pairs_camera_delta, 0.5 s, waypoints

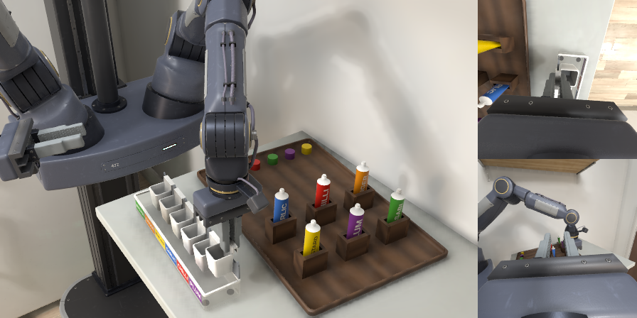R -264 -38 907, 97 -22 3, 15 54 -83, 26. L -16 149 999, 2 84 55, -87 28 -40, 9. Base. Camera 782, -2 -83 -55

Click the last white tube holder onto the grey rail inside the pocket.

R: position x=+0 y=+0 z=+0 | L: position x=+0 y=+34 z=+23 rotation rx=-0.1 ry=+0.0 rz=+0.0 grip=-9 | base forward=+0 left=+0 turn_left=+0.0
